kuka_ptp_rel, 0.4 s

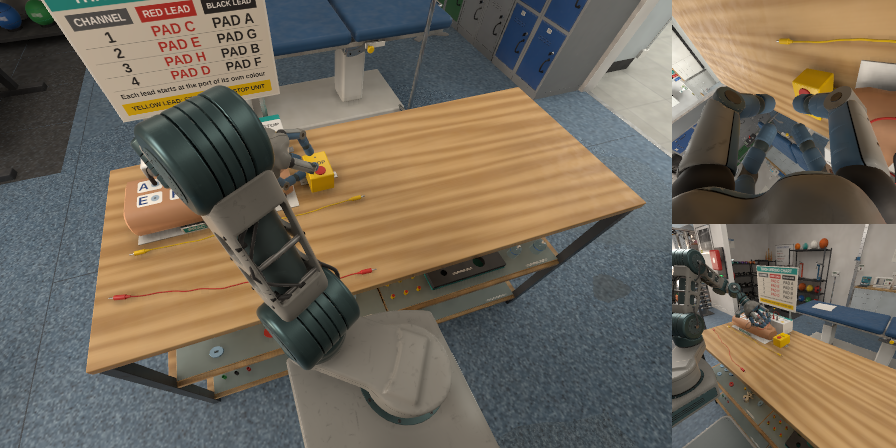R joints -53 25 18 116 60 33 -50, 545 46 991, 27 -68 -68, 83 52 -19, 35, tips 0 -27 158, 28 0 157, 0 27 158, -27 0 158. Torso joints 565. Base. Head -18 56. Camera 8 141 1526, 53 -17 -83, -31 -95 0

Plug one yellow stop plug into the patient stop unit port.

PTP_REL {A1 3.20, A2 -0.56, A3 8.74, A4 5.87, A5 -1.30, A6 -5.86, A7 -3.99}
GRIP(35.6)
